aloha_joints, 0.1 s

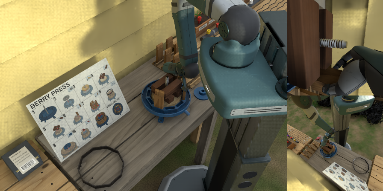R joints 73 86 121 -82 -58, 155 -377 153, -35 -60 -72, 86 -50 0, 27, tips 15 17 125, 15 72 125, 6 46 63. Torso joints 986. Base. Camera 401 710 1153, -6 -68 -73, -100 9 -1
[1.270, 1.505, 2.107, -1.433, -1.011, 0.28, 0.015, 0.017, 0.125, 0.015, 0.072, 0.125, 0.006, 0.046, 0.063, 0.986, 0.000, 0.000, 0.000]

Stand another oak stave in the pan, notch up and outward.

[1.276, 1.505, 2.107, -1.434, -1.011, 0.12, 0.016, 0.029, 0.123, 0.016, 0.060, 0.123, 0.006, 0.046, 0.063, 0.986, 0.000, 0.000, 0.000]
